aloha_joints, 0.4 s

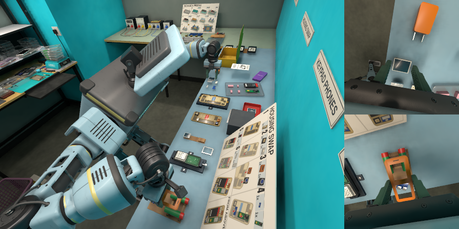R joints -14 111 66 125 108 -94 54, 417 -324 88, 1 -1 -100, -1 -100 1, 49. L joints 141 101 -94 108 90 -101 97, 362 576 22, 0 1 -100, 100 -1 0, 51. Torso joints 247. Base. Camera 597 -514 672, -36 65 -67, 91 40 -10
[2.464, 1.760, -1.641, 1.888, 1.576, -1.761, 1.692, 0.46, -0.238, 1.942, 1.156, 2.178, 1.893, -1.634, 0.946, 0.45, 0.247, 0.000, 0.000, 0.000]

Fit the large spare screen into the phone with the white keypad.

[2.474, 1.753, -1.626, 1.882, 1.585, -1.787, 1.210, 0.46, -0.233, 1.942, 1.159, 2.177, 1.897, -1.638, 0.946, 0.36, 0.245, 0.000, 0.000, 0.000]
